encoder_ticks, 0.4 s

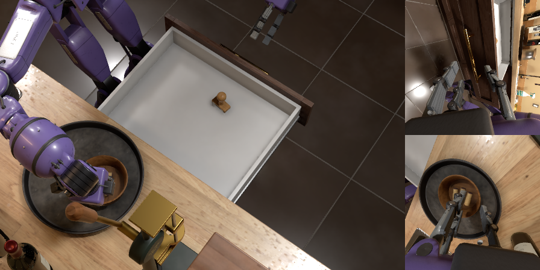R joints 45 91 -13 73 99 -102 -31, 493 -556 266, -10 18 -98, 46 -86 -21, 42. L joints 31 52 -3 89 -75 83 -173, 503 225 91, 0 -82 -57, 0 -57 82, 60. Torso joints 454. Camera 1054 -867 1887, -24 34 -91, 81 59 1
2556,3083,1897,2882,3176,889,1696,42,2399,2635,2008,3061,1190,2991,84,60,454

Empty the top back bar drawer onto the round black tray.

2547,3079,1898,3086,3185,945,1985,60,2398,2631,2004,3053,1187,2991,78,60,458
